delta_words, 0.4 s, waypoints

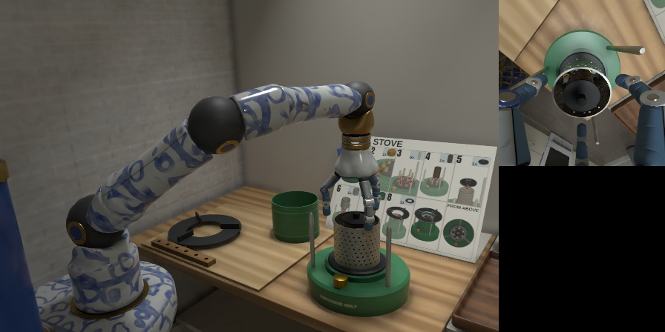R 210 372 869, 0 100 0, 92 0 -39, 113, tips 0 -65 147, 56 32 147, -56 32 147. Base. Camera 559, -2 27 96, 100 7 0

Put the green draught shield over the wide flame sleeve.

R left 20 up 36 away 56 tipaway 0 open 24t500489501i513507500m487507500 B500500500
